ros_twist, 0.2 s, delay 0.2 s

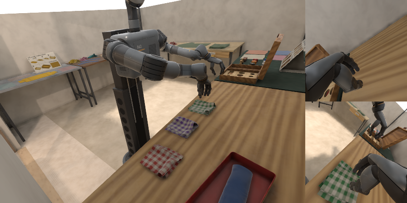R 409 172 908, 0 -5 -100, 2 100 -5, 29, tips 17 24 123, 26 70 125, 6 70 125, -15 70 121. L 411 472 963, 21 3 -98, -96 -19 -21, 28, tips 17 -25 124, 26 -69 125, 6 -69 125, -15 -69 121. Base. Camera 749 -716 1379, -58 66 -47, 78 61 -11

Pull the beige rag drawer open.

right_twist: {linear: {x: 0.005, y: -0.220, z: 0.023}, angular: {x: 0.39, y: -0.03, z: -0.01}}
right_gripper: {position: 0.029}
right_thumb: {thumb_x: 0.000, thumb_y: 0.000, thumb_z: 0.000}
right_index: {index_x: 0.000, index_y: 0.000, index_z: 0.000}
right_middle: {middle_x: 0.000, middle_y: 0.000, middle_z: 0.000}
right_ring: {ring_x: 0.000, ring_y: 0.000, ring_z: 0.000}
left_twist: {linear: {x: 0.000, y: 0.000, z: 0.000}, angular: {x: 0.00, y: 0.00, z: 0.00}}
left_gripper: {position: 0.028}
left_thumb: {thumb_x: 0.000, thumb_y: 0.000, thumb_z: 0.000}
left_index: {index_x: 0.000, index_y: 0.000, index_z: 0.000}
left_middle: {middle_x: 0.000, middle_y: 0.000, middle_z: 0.000}
left_ring: {ring_x: 0.000, ring_y: 0.000, ring_z: 0.000}
cmd_vel: {linear: {x: 0.000, y: 0.000}, angular: {z: 0.00}}
